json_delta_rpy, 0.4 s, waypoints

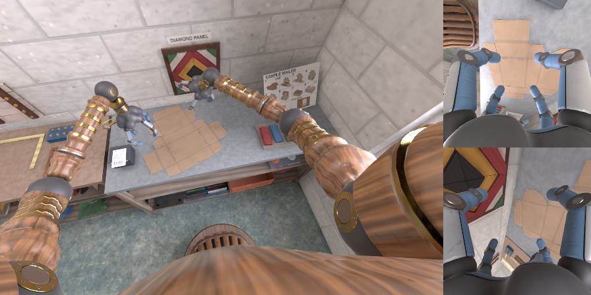R 928 -43 1071, 55 27 -79, -78 51 -37, 159, tips 0 -90 179, 90 0 179, 0 89 179, -89 0 179. L 727 265 1039, -8 -17 -98, 43 88 -19, 100, tips 0 60 179, 59 0 179, 0 -59 179, -59 0 179. Base. Camera 106 -14 1823, 49 -11 -86, -22 -97 0

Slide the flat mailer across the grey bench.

{"right": {"position": {"x": -0.1, "y": -0.3, "z": -102.3}, "rotation": {"roll": 0.0, "pitch": -0.1, "yaw": 0.0}, "index": {"index_x": 0.7, "index_y": 0.0, "index_z": -0.1}, "middle": {"middle_x": 0.0, "middle_y": 0.0, "middle_z": -0.1}, "ring": {"ring_x": 0.0, "ring_y": 0.0, "ring_z": -0.1}}, "left": {"position": {"x": -0.2, "y": 0.1, "z": -102.4}, "thumb": {"thumb_x": 0.0, "thumb_y": -0.2, "thumb_z": 0.0}, "index": {"index_x": 0.3, "index_y": 0.0, "index_z": 0.1}, "middle": {"middle_x": 0.0, "middle_y": -0.4, "middle_z": 0.1}, "ring": {"ring_x": -0.3, "ring_y": 0.0, "ring_z": 0.1}}, "base": {"forward": 0.0, "left": -0.1, "turn_left": 0.0}}
